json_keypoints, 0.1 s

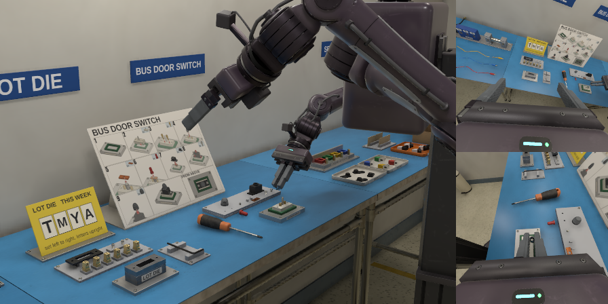R 377 -163 993, 16 73 -67, 98 -22 0, 10. L 255 462 1328, 73 -23 -64, -16 -97 16, 110. Base. Camera -199 1287 1510, 44 -86 -26, -89 -46 0
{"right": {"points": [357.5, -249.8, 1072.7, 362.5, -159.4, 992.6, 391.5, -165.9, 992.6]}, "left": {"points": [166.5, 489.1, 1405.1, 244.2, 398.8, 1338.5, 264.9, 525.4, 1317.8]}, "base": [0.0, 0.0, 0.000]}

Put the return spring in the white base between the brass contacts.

{"right": {"points": [341.7, -248.9, 1067.6, 352.3, -159.8, 987.4, 371.8, -164.3, 987.4]}, "left": {"points": [166.8, 489.1, 1405.0, 244.5, 398.8, 1338.4, 265.2, 525.5, 1317.8]}}
